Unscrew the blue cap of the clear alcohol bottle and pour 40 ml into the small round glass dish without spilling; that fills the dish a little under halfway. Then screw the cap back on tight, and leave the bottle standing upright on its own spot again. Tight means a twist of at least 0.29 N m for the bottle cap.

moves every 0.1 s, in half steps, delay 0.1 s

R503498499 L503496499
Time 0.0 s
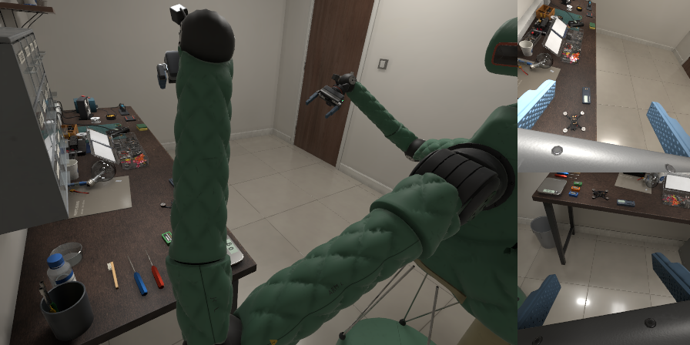C528 R570575552430552451431470566110e710617556 L460530410464544583590493543110e493617306

L501500503499498497500
L497508507496496494500
L489524517493490486500
L478540528487484478496
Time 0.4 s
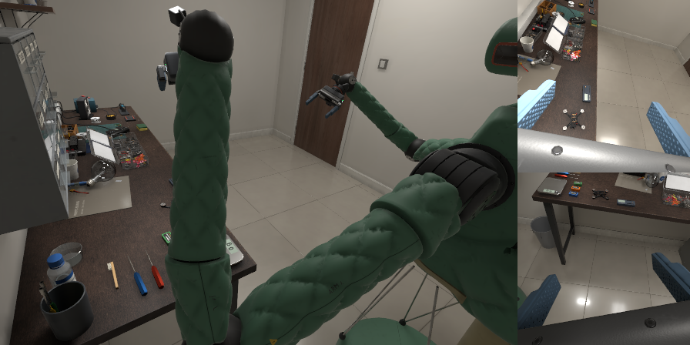C528 R570575552430552451431470566110e710617556 L459532411464546581589491544110e493616306

L468560537480478468500
L461574543476472463497
L457590543473464459500
L456598536471460458500
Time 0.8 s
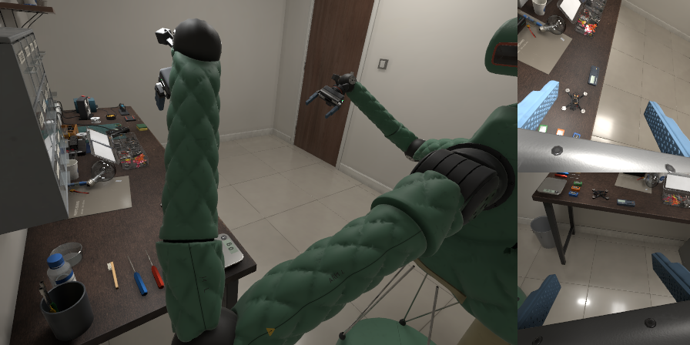C528 R570575552430552451431470566110e710617556 L450549420465568564573477565103e490602301

R504496500 L458598524471458465500
L457602517471454469496
L458604507470452473500
L460604497470450477497
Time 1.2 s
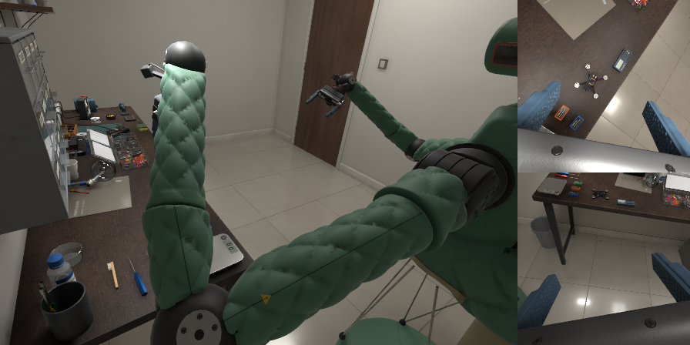C528 R570575552430552451431470566110e711617556 L441567424467585541547477585099e488589298

L460606486469446481500
L460602476468446487500
L458600464469444492500e494322526
L459594456468444498496e492340546
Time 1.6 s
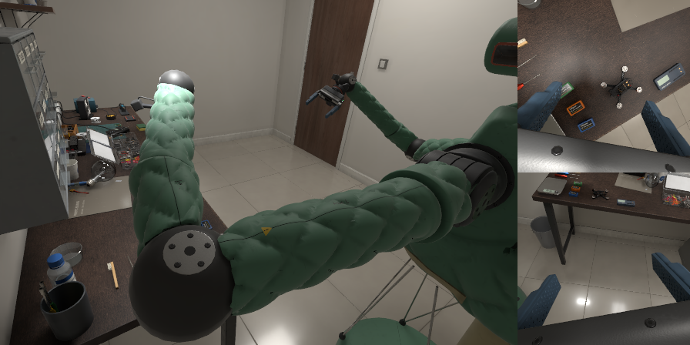C528 R570575552430552451431470566110e711617556 L432590421469595508509495599096e487563297

L461592448468444505500e488366564
L461582441468444509497e485386576
R503498499 L460576432468444515500e483412580
L460564428467446519500e480436582
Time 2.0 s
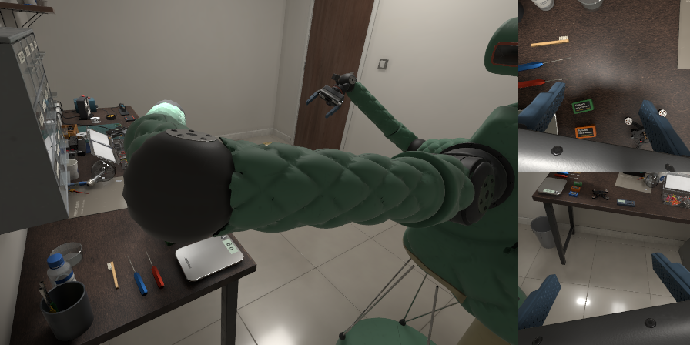C528 R570575552430552451431470566110e711617556 L422611409469591471464518592089e484535309

L458554423466448525500e479450584
L456542420468452532495
L457530418468456537500
L456518420469460541500
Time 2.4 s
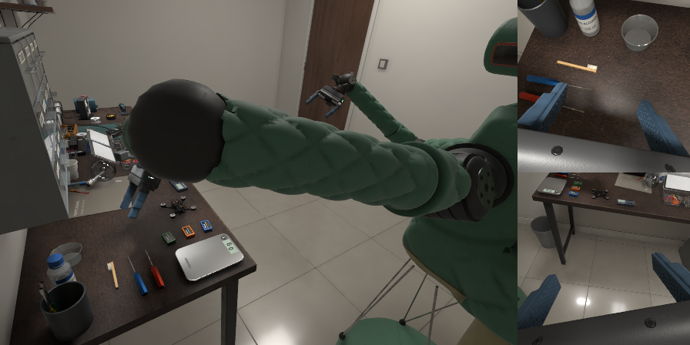C528 R570575552430552451431470566110e711617556 L414621395468576443435526571084e482528319

L457504425469464546500
L455492428470468548497
L459484441473474545500
L465482452477480541500
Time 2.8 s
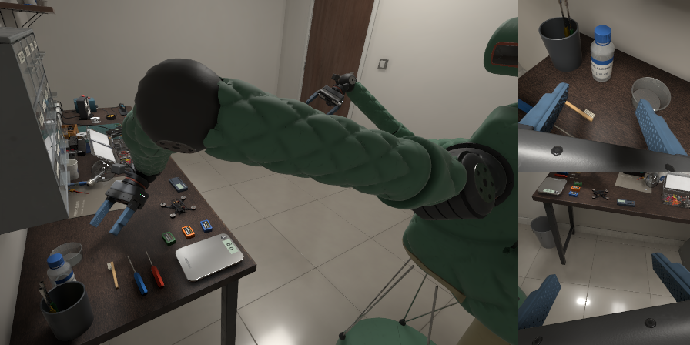C528 R570575552430552451431470566110e711617556 L404622380465551421413514547081e479524331

L477482465483486532500
L486484475489492522500
L494490487496496511500
hold
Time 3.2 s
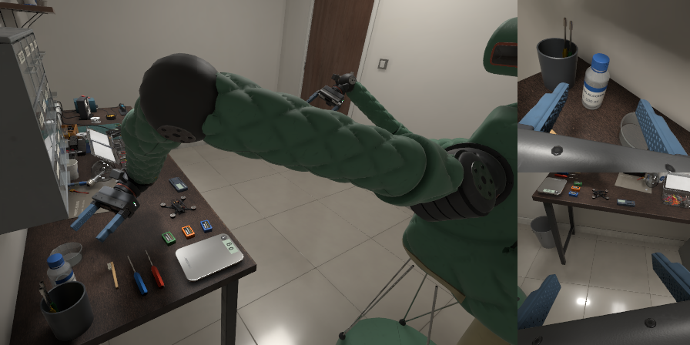C528 R570575552430552451431470566110e711617556 L399620374464535413408501538081e478523338

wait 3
L503494499
L505490498
hold
hold
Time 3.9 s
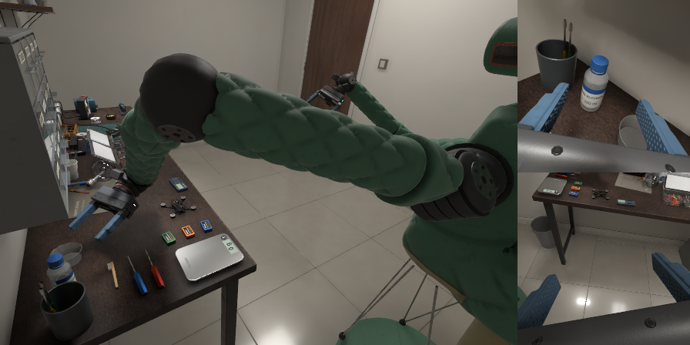C528 R570575552430552451431470566110e711617556 L399620374464535413407500538081e478523338

L503494497
hold
L503496499500500500479
L502500494
L502506490
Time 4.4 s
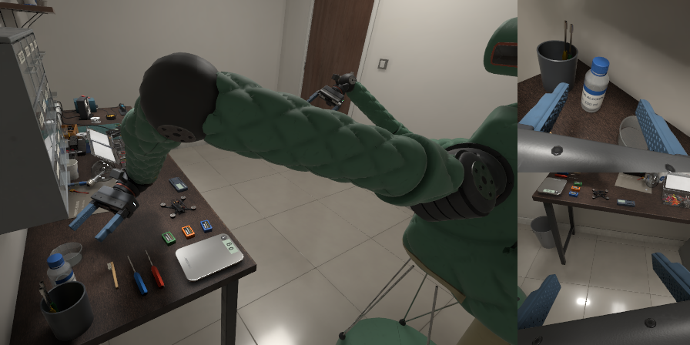C528 R570575552430552451431470566110e711617556 L399620373464535413407500538081e478523338

L501522477
L499538465e490530504
L493550452e487540499
L490550444497500501500e488542497
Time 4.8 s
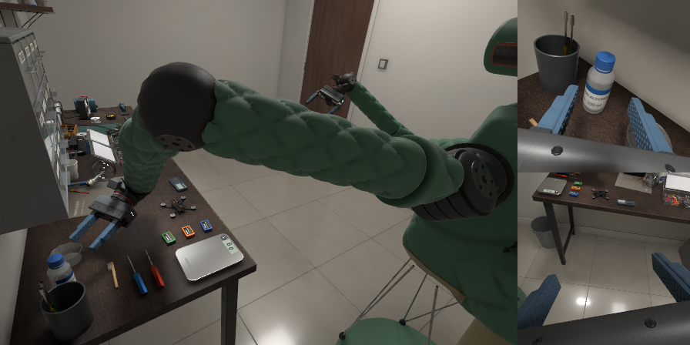C528 R570575552430552451431470566110e711617556 L399626368465535413407500538060e478526336

L487546441e490538498
L486536443500500500500e493530497
L483524450
L485520451
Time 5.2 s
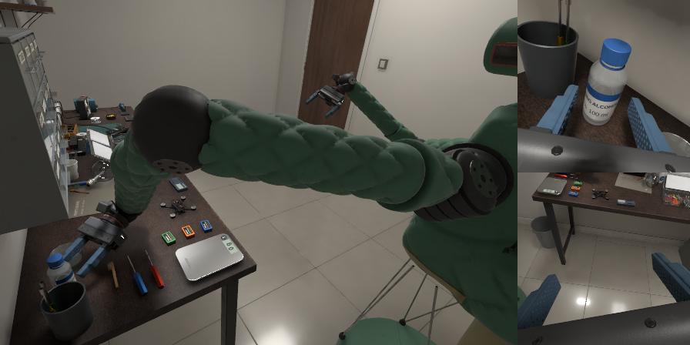C528 R570575552430552451431470566110e711617556 L395636357465534413407500538060e477532332

L488516459
L490508470
L495502485
L500498494
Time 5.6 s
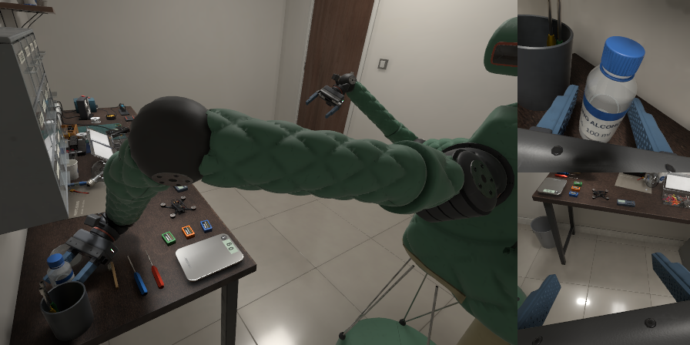C528 R570575552430552451431470566110e711617556 L392639350465534413407500538060e477535328

hold
L503494497500500500475
hold
hold
hold
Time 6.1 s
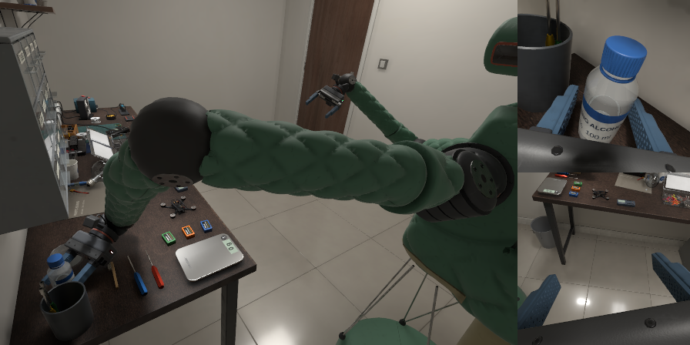C528 R570575552430552451431470566110e711617556 L392640349465534413407500538054e477535328

hold
hold
R501498498 L504484500
R496500494503500499495 L505474504
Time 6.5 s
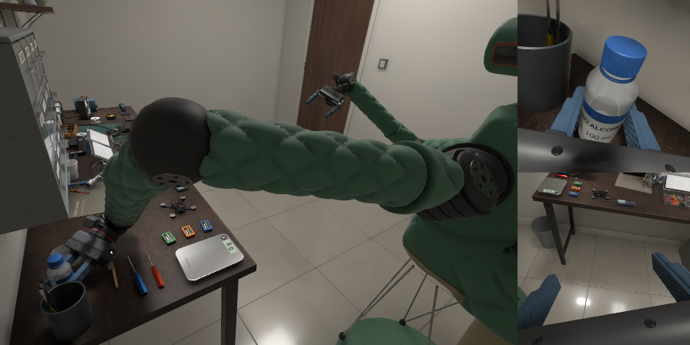C528 R570575552430552451431470566110e711617556 L392640349465534413407500538043e477535328

R488500487504500495500 L510460517
R481502482505500493489 L517450533
R473504476507500492500 L528456559
R464506471509500488492 L538468584499502502500
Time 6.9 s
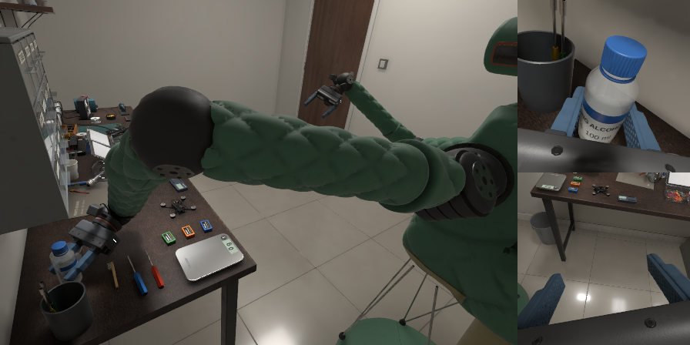C528 R567576549432556452430471565099e708615557 L394632354465534413407500538043e478532328

R456506465511500487500 L546478596500508500500
R449508460512500485492 L551482598500514500500
R447504455512498485500 L557484596500522500500
R445500454513498484492 L561488595500528500500
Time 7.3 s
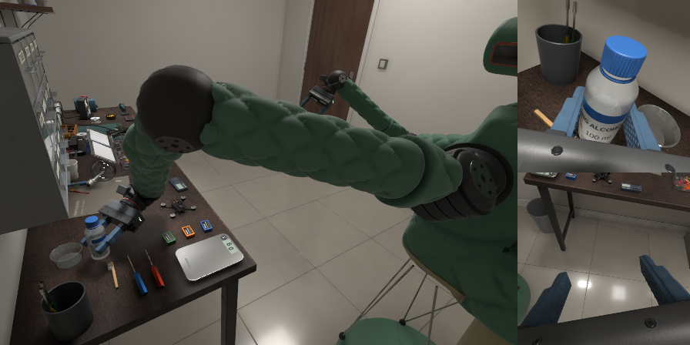C528 R557578542438566457427473563083e698611559 L403629374458534416410500544043e477527337

R445502454513500484500 L563492592500532500500
R444500456512500485492 L563492592500536500500
R446500457512500485500 L564494592500538500500
R444500456512500485492 L566492595500540500500
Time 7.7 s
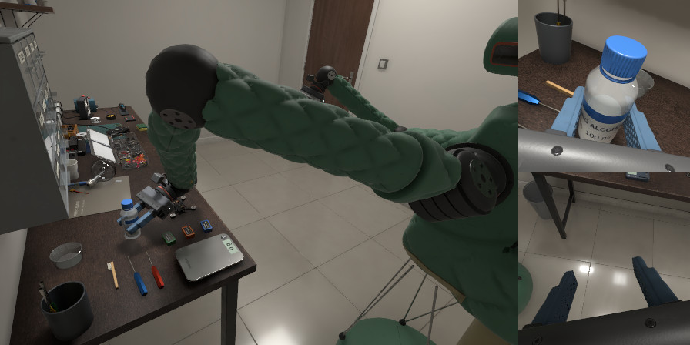C528 R545579532447576462424476560067e684603559 L416628394439533428424500565043e478521346

R447500455512498485500 L564494594500538500500
R445498454512498485492 L564494594501538498500
R444500456513500484500 L566494595501538498500
R446500457512500485495 L566494593500538500500
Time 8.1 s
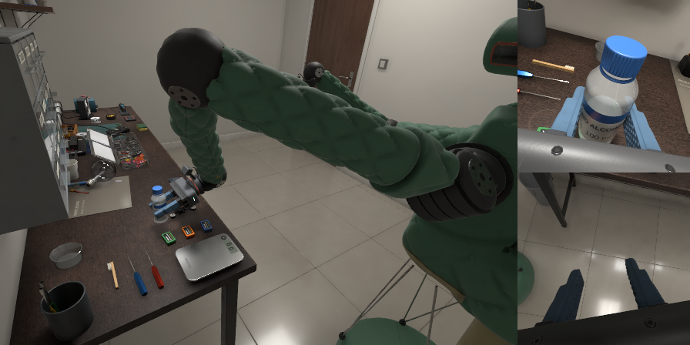C528 R533580523456584469420480557051e668595558 L429628413422534447444501583043e478515356

R447500455512500485500 L569494596500538500500
R448502458513500484500 L567494596500538500500
R446502457513498484500e417454471 L567494596500538500500
R447502455513498484500 L567494596502538501500
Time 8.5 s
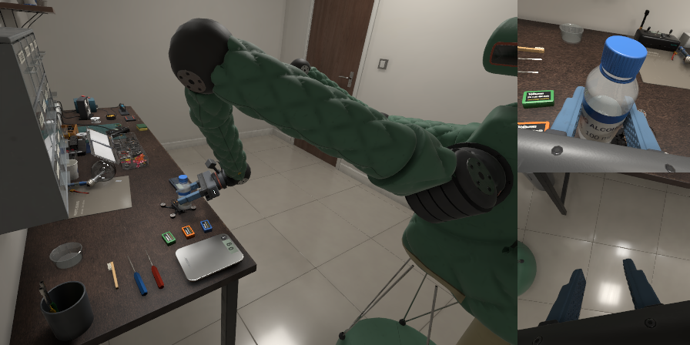C528 R521581515467591476418484555046e652587554 L442627433411534470468501595043e480511368

R447506455513498484500 L569494596501540498500
R446508457513500484500 L569494596500540500500e496520543
R446512457513500484500 L570494599500540500500e495526541
R448512458513498484500 L567496596502538501500e502516555
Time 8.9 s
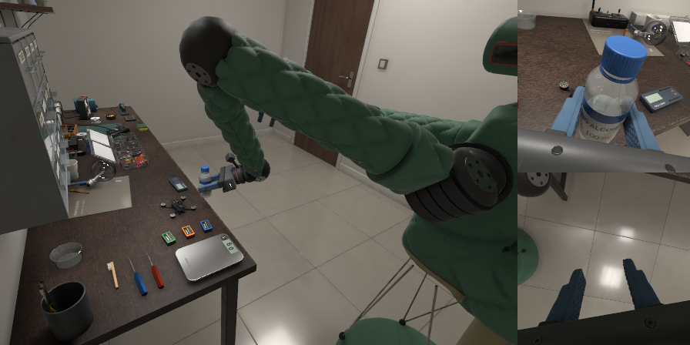C528 R509583506478596484416490553046e636577547 L456627454406534495495501600043e481510378

R450518459514498482500 L570494599500540500500e509504564
R451522461516498481500 L574494600500540500500e497526544
R455530463516498481500e425464440 L574494596500538500500e495530539
R456532463514498482500e434452444 L568494589500536500500e504516549
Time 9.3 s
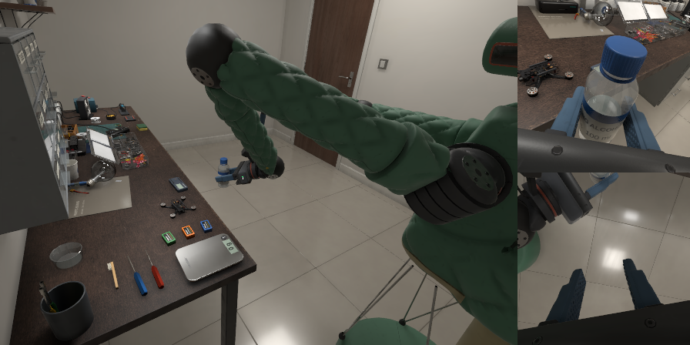C528 R498588498492600494414496551046e620570537 L471627474408534521522501597043e482512388

R464532471509500488500e448466453 L559492579502532501500e510502551
R473532476504500495500e459494462 L550494565500526500500e510502545
R480530481503498499500 L535494546500520500500e507504531
R484522485 L522494530500512500500e505504521
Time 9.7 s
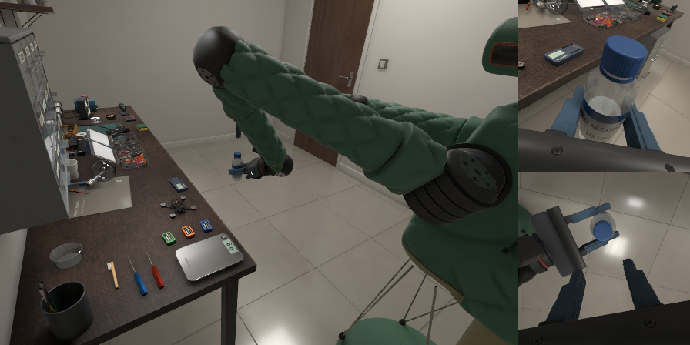C528 R491596492500600500414500551046e611563528 L482627489415534539542501591043e483513397

R489514489 L512496513
R494508493
R500502496
hold
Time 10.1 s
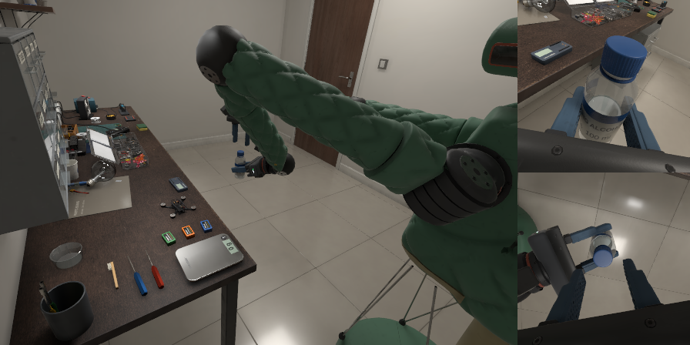C528 R488599490500600500413500550046e608565525 L484627492416535542545501589043e484512399

hold
hold
hold
hold
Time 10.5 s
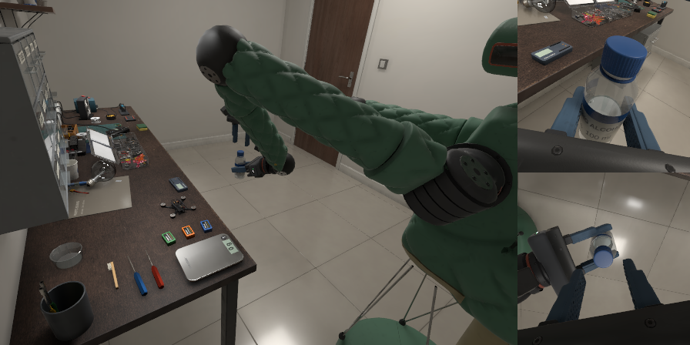C528 R488599490500600500413500550046e608565526 L484626492416535542545501589043e484512399

R505494498
R505492498 L502496501502502501500
hold
R504496500 L503498499500500500500
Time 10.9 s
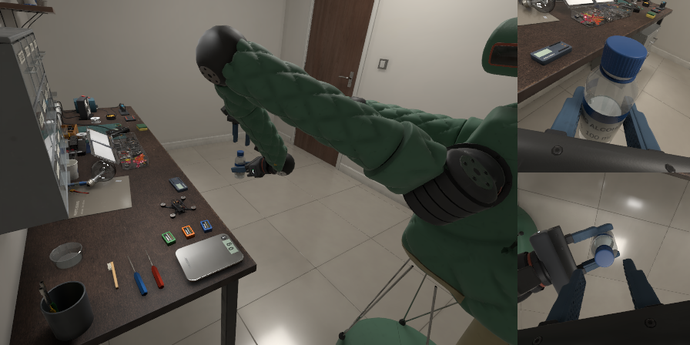C528 R488599490500600500413500550046e608565526 L483626492416534543546500589043e484512399

hold
L503496499
R503504499
R503516499500500500495
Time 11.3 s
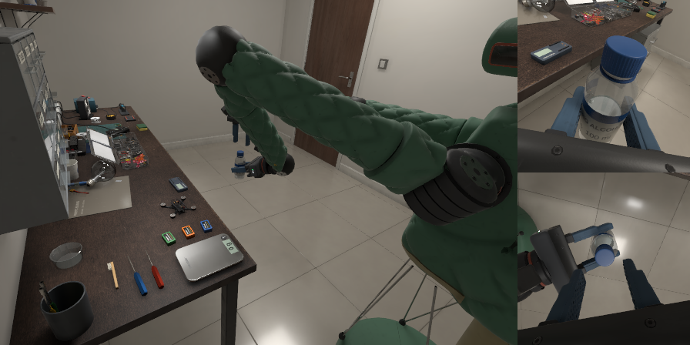C528 R489599490500600500413500550046e608565526 L483627492416534543546500589043e484512399

R501534498
R501546498500500500494
R501544498
R503532499
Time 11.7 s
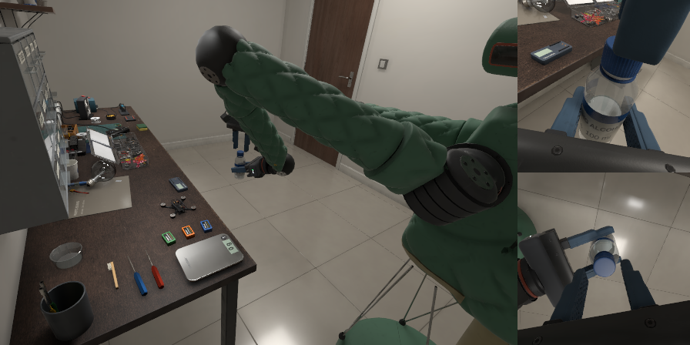C528 R488607490500600500413500550040e608569526 L483627492416535543546500589043e484512398

R503514499500500500500
hold
hold
R503498499500500500478
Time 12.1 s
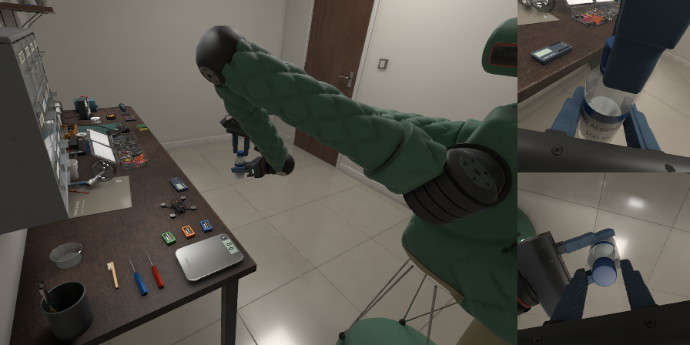C528 R488610490500600500413500550040e608572526 L483627492416534543546500589043e484512398

hold
hold
hold
hold
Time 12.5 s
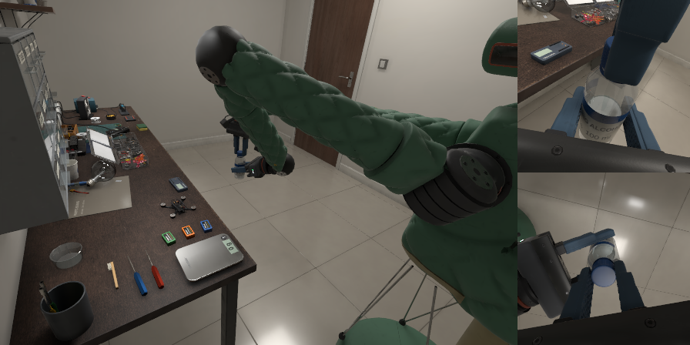C528 R488610490500600500413500550026e608572525 L483627492416534543546500589043e484512398

hold
R504496500500484500500
R504496500500466500500e492494493
R504496501500444500500
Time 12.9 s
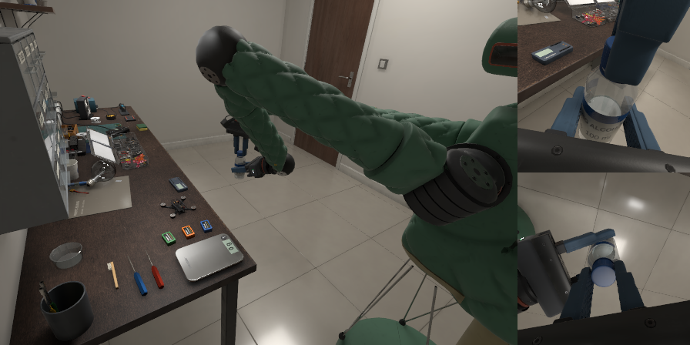C528 R488610490500600500409500541026e608571526 L483627492416534541544500590043e484513399

R504496500500426500500
R503496499500406500500
R503496499500392500500e489498489
R503494499500386500500 Le497508503
